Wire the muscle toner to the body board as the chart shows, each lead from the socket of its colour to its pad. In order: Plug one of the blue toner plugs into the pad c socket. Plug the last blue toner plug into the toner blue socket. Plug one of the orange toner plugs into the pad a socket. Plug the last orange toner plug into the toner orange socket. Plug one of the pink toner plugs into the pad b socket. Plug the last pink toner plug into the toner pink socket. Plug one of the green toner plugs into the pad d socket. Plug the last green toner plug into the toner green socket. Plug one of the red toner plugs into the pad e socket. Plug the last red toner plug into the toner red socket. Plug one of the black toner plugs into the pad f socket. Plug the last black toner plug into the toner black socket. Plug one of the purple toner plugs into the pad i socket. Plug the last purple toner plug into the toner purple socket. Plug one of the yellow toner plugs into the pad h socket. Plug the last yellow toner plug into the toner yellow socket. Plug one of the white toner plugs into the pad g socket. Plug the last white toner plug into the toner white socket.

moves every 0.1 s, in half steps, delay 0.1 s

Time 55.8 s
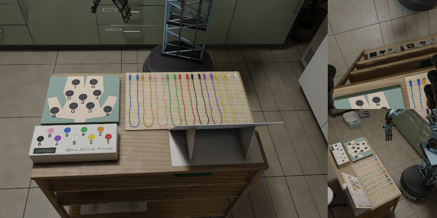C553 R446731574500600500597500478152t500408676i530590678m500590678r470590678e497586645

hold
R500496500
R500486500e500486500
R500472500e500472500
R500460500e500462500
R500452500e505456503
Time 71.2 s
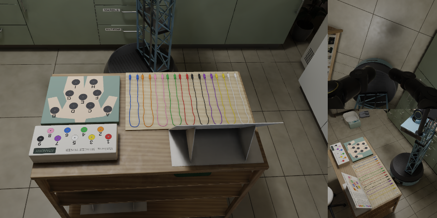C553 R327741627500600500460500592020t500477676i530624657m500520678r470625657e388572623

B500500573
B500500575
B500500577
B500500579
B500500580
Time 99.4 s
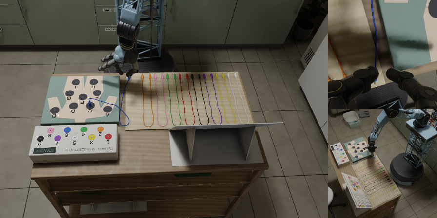C553 R469776511490599502403490523011t500482676i530622660m500517678r470624657e497601548

R510520513
R505512507
hold
hold
hold
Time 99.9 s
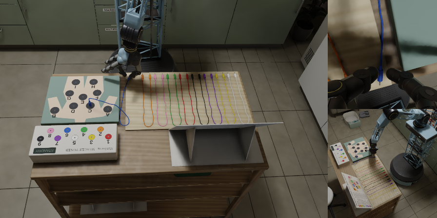C553 R471780513490599502403490523011t500482676i530622660m500517678r470624657e498603547

R498500500t500501500i500503497m500499500
R498508500
R498518500t500504498i500502498m500494498r500499501
R498526500t500502500i500503497m500498500r500500499
R498530500t500502499m500498499
R501526504t500504499i500502498m500495498r500498501
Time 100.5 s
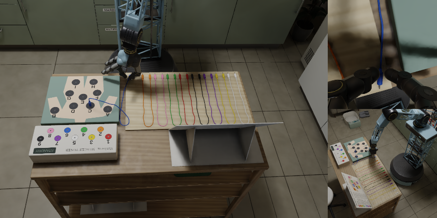C553 R471784513490599502403490523006t500484675i530621661m500513677r470624658e497606546

R503518508500498500500t500499500i500504496m500500501r500502499
R505508517500496500500t500502499i500504497m500497499r500500501
R505502528500492500500t500504499i500501499m500494498r500495504
R502502536500482500500t500499501i500505496m500501500r500499500
R498502539500474500500m500499500r500501499
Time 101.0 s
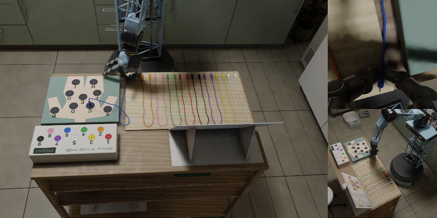C553 R471788517490599502402490518000t500487674i530621660m500509676r470621660e495608545

R498502539500472500500t500501500i500498502m500496499r500498502
R499502541502472500500i500493506r500494505
R496502539502480500500m500497499
R498502535500488500500i500494505m500498500r500492506
R498502527500494500500t500500501i500498502m500499500r500492506
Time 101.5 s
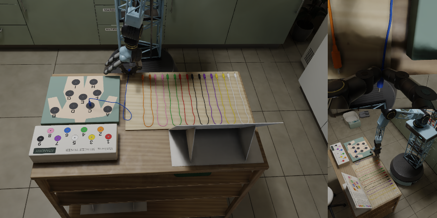C553 R471788526490599499401490497000t500487675i530618663m500509677r470618663e491606546

R499502518t500500501i500500499m500500501r500496503
R498502511t500499500i500501499m500501500r500502499
R497502505r500505496
Rt500498500
Rt500498500m500501500
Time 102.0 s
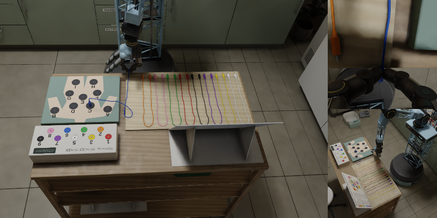C553 R471788530490599499401490494000t500487675i530613667m500510677r470615665e490605546

Rt500498500m500502500
Rt500495500m500504500
Rt500490501i500506495m500508500r500503498
R502500500t500485502i500509493m500511501r500505496
Rt500484502i500509492m500510501r500506495
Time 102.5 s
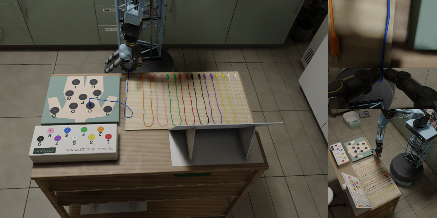C553 R471788530490599499401490494005t500485674i530614666m500513677r470617663e490605546

Rt500484502i500509493r500505496
Rt500486502i500505496r500504497
Ri500505496
Rt500490502i500503497
hold
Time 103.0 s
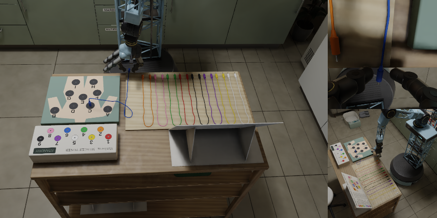C553 R470787530490599499401490494027t500472675i530623659m500523678r470625657e490605546

Ri500502498
Rt500493503i500504496
R502504502
R503506506502498498500t500494503
R502510512501498494500t500494503
R501514520502500489500t500494503
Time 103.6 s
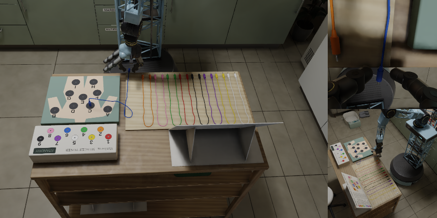C553 R471787530491600499401491494027t500473675i530622659m500523678r470625657e485604546

R500516526504500487500
R501516518500500490500t500501500
R500512510499500494500t500506498
R499510504t500507498
R498508500
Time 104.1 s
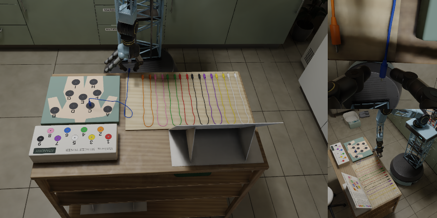C553 R471791535499600499400499494030t500469677i530622659m500523678r470625657e473607546

hold
hold
R500500500t500502500i500503498m500499500
Rt500505500m500495500
Rt500505500
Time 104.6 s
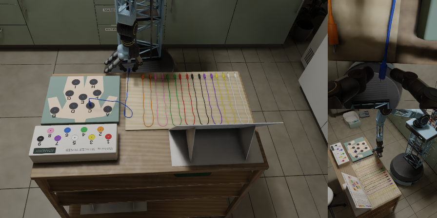C553 R471792535500600500400500494025t500474676i530623658m500523678r470625657e472608545

Rt500505500m500495500
R502500500t500505500m500495500
Rt500505500m500495500
Rt500505500m500495500
Rt500505500m500495500
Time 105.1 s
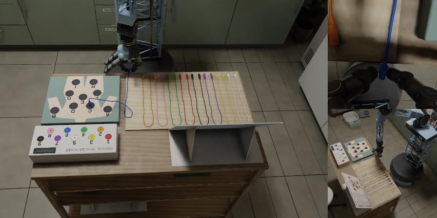C553 R471792535500600500400500494012t500481676i530625657m500516678r470625657e472608545

Rt500501499m500498499
Rt500504498i500497503m500493497r500498501
Rt500506497i500493506m500489495r500494505
Rt500507497i500493506m500488495r500492506
R500500502t500508497i500492506r500492506
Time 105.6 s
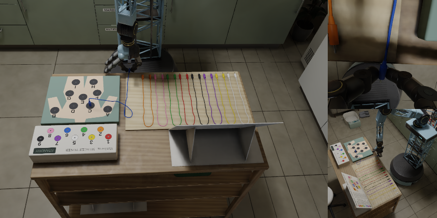C553 R471792535500600500400500494008t500483676i530622659m500514678r470622659e472608545

R499502508496500501500i500492506r500492506
R498504514492502501500i500492506r500492505
R498506525486506500500i500492505r500492505
R497508531480508501500i500492505r500492505
R497516531476508502500i500492505r500492505e468526493
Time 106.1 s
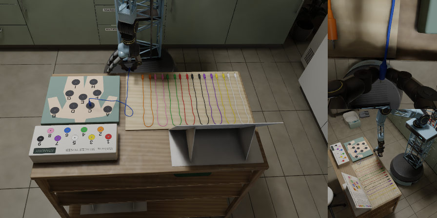C553 R471793539499600492400498497007t500483675i530609669m500514678r470609668e467609545

R500522526476508502500i500492505r500492505e472540488
R503528520474508504500i500492504r500492504e471554484
R501534516474508504500r500492504e473568482
R501536516474510502500e476572480
R500534514476510502500i500496502r500496502e481574481
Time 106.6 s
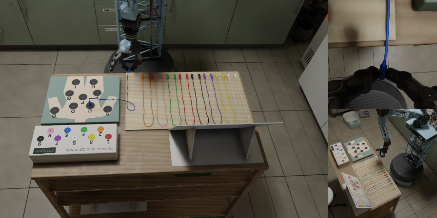C553 R471800544494595470400495505007t500483675i530598675m500514678r470597675e460624541

R500526512480506503500e486564486
R501518508486504502500t500505498i500498501m500491497r500499500e490548491
R501510504492502501500t500502499i500501499m500497499r500501500e495526495
Rt500499500i500503499m500501500e500510498
hold
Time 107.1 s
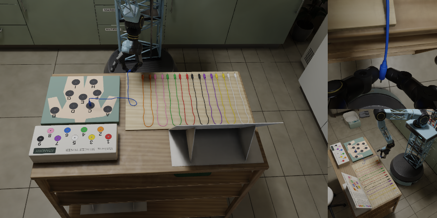C553 R471805546491591459401494510007t500483675i530595676m500514678r470595676e458634539

R502500500t500499500m500501500
Rt500499500
Rt500497500m500503500
Rt500495500m500504500
Rt500497500i500503498r500503498
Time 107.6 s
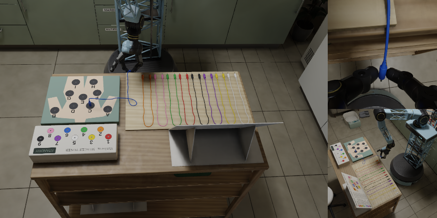C553 R471805546491590458401494510011t500481676i530598675m500516678r470596676e459634539

Rt500498500i500513492r500515491
Ri500520487m500502500r500517490
R499494494i500519487m500501500r500516490
R500488488i500514489r500514490
R501482482i500508493r500512491
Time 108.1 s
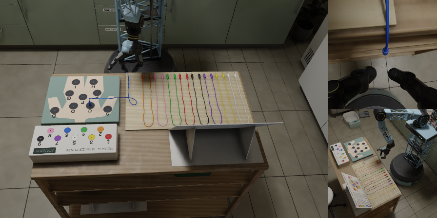C553 R471805545491590458401494510019t500478676i530615664m500520678r470612667e459634539

R502478477i500505496r500509493
R501480482i500503498r500505496
R500484486t500499500i500502499
Rr500501499
hold
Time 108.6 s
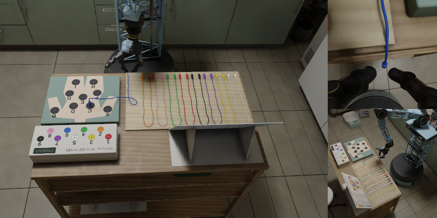C553 R471800540490590458401494510019t500478676i530625657m500520678r470624657e460627541

R500500500
hold
hold
R498502498494498499500
R495506495490498500500
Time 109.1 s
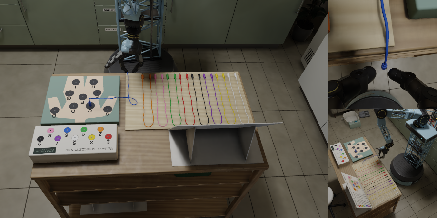C553 R471800540491590457401495510020t500477676i530625657m500520678r470624657e459627541

R493512493484496501500
R492516491478494502500
R494516491480494501500
R494516491486496500500
R497512492
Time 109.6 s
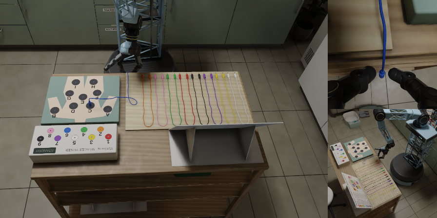C553 R469803537492583444400495506020t500477676i530625657m500520678r470624657e455637539

R499508494
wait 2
R500500500t500502500m500498500
Rt500505500m500495500
Rm500495500
Rt500505500m500495500
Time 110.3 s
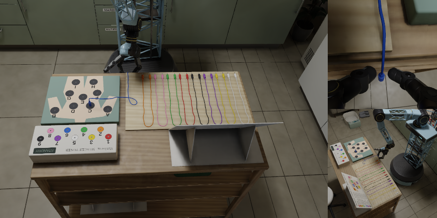C553 R469804536492582443400495506015t500479676i530625657m500518678r470624657e454640539

Rt500505500m500495500
Rt500505500m500495500
Rt500505500m500495500
Rt500505500m500494500
Rt500502499m500495498r500499501
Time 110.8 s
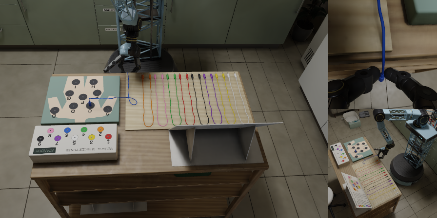C553 R469804536492582443400495506004t500485676i530625657m500512679r470624657e454640539

Rt500504497i500496504m500491495r500494505
Rt500508497i500491508m500488495r500493506
Rr500493506
Ri500492506r500492506
Ri500492506r500492506
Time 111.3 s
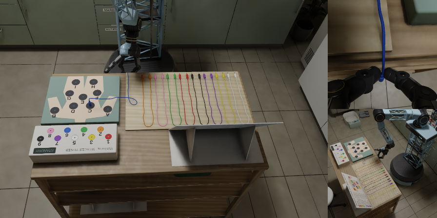C553 R469804536492582443400495506001t500486676i530618663m500511678r470618662e454640539

Ri500492506m500488495r500492506
R500498500i500492505r500492505
R500492500t500508497i500495503m500487495r500492505
R500484502i500498501
R500472502i500496502m500486494r500494503
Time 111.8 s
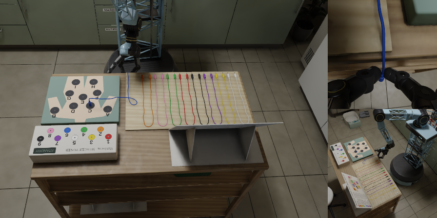C553 R469803536492582443400495506001t500486676i530606671m500511679r470605671e454638539

R500460502t500509496i500495503e505462507
R501448504r500496502e506444509
R501438504i500496502r500495502e505436515
R496426501e502418522
R495416495e501406530
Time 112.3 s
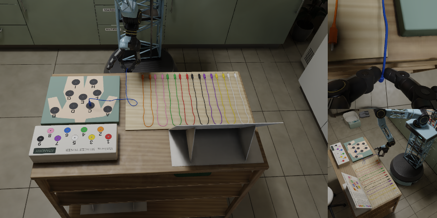C553 R469790537492582443400495506001t500486676i530601674m500511679r470598675e455622543

R492412487i500498501r500497501e502400538
R489412480e503394546
R485412472i500497501e502394552
R482412464e503394558
R479412457e504396564
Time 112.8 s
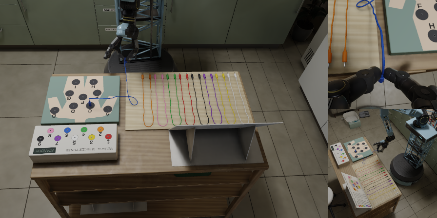C553 R466766532492582443400495506001t500487676i530597675m500511679r470594676e456593556

R476414451i500497501e503404568
R473422444498500498500e500420563
R470434438e497438553
R467448432498498500500
R464458427496498501500
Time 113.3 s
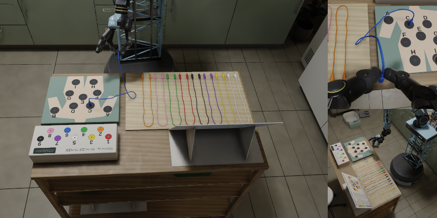C553 R459746519493581442400496506001t500487676i530594676m500511679r470594676e456575569

R463470421496498499500
R458484416496498499500
R455494410494496499500
R455498408492496499500
R453500408492498499500
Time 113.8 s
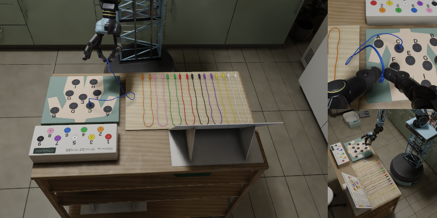C553 R448739497494579439400496504001t500487676i530594676m500511679r470594676e449574573

R455500408494498499500
R454500406494496501500
R454500406492496501500
R455500408492498499500
R453500408492498499500
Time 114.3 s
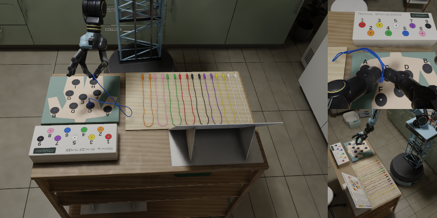C553 R434739469496575434400496501001t500487676i530594676m500511679r470594676e436587568

R455500408492496499500
R455502408492496499500
R457504410492498499500
R461506411492498499500
R462512419494498499500
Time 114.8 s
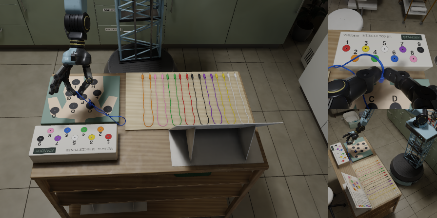C553 R421740443499571430400497499001t500487676i530594676m500511679r470594676e423603565

R464520431494498499500
R470530440
R476538449496498501500
R485544460
R490544473
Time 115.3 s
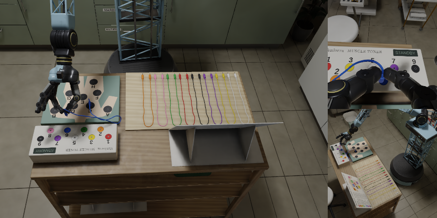C553 R412747426500569428400497497001t500487676i530594676m500511679r470594676e416622561

R495538481
R496532487
R499524492
R501516494
R502506498498500500500
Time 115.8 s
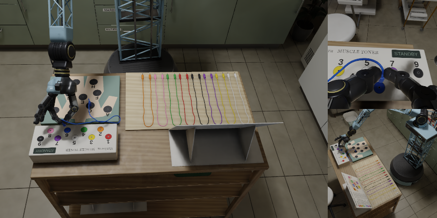C553 R410756422500569427400497497001t500487676i530594676m500511679r470594676e415632558

hold
hold
R500500500
R500502500
R501506504
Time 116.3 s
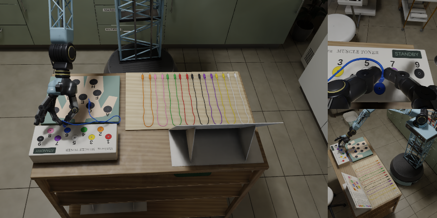C553 R410757422500568427400497497001t500487676i530594676m500511679r470594676e415632558

R499512506498502500500
R500520510
R502526512
R502524510498500500500
R501522506
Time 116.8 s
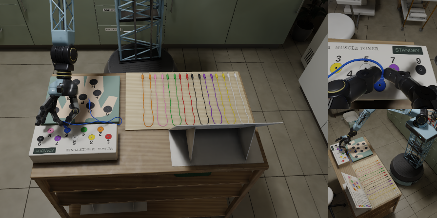C553 R410761424499567426400496498001t500487676i530594676m500511679r470594676e414635558

R500518502e505510495
R500514502
R502510502
R498508502500502500500
R498506500
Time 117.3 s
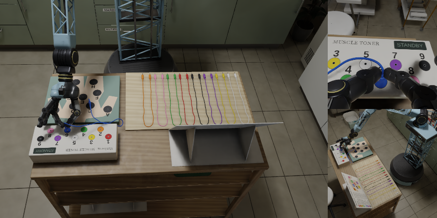C553 R410765424499567425400496498001t500487676i530594676m500511679r470594676e415637557

hold
R502504500
hold
hold
hold
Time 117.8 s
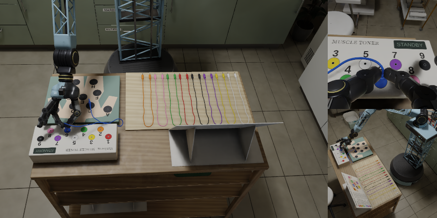C553 R411766424499567425400496498001t500487676i530594676m500511679r470594676e416637557

R500504502500500502500
R501510504
R502514502
R500520502
R500520502
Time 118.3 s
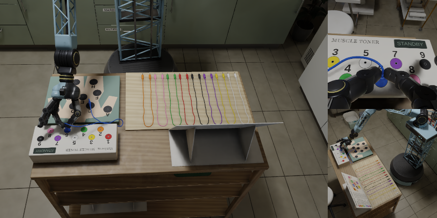C553 R411766425498566425400495498001t500487676i530594676m500511679r470594676e417637556

R501524504502502500500
R500528502
R500528500
R498524502
hold
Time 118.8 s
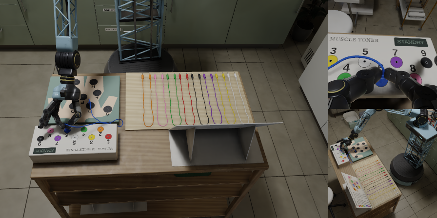C553 R411768425498566425400495499001t500487675i530594676m500511678r470594676e417639555

hold
R500512502
R500500502i500501500
R500500500t500504498i500508496m500492496r500508496
Rt500496500i500520489m500502499r500517491
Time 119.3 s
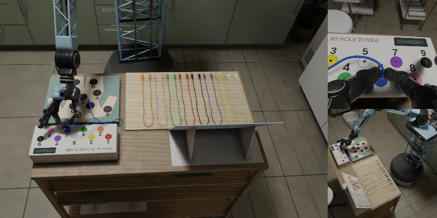C553 R410768425498567426400496499001t500487675i530595676m500511678r470595676e417638555

Rt500491500i500522487m500509499r500523486
Rt500491500i500519487m500510500
R502500502t500491500i500514489m500509500r500514490
Rt500496500m500504500r500509493
R502498500t500499500m500501500r500506495
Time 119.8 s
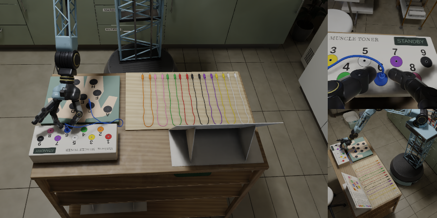C553 R411768425498567426400495499021t500477675i530623658m500521678r470622659e417638555

hold
hold
Rr500501499
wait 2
R501496504t500503500m500497500
R500490510t500504500m500496500
R501480518t500500501m500499500
